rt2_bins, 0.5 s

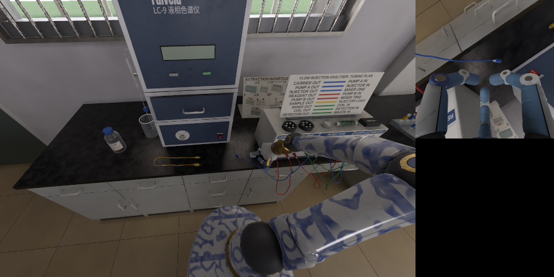R 462 -157 106, 40 26 -88, 74 47 48, 20, tips 0 -18 132, 15 9 132, -16 9 133. Base. Head -5 47. Camera 19 144 748, 68 -6 -73, -9 -100 0

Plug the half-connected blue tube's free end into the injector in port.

0 165 158 97 128 129 165 219 128 128 128 128 128 128 128 128 128 128 128 128 128 128
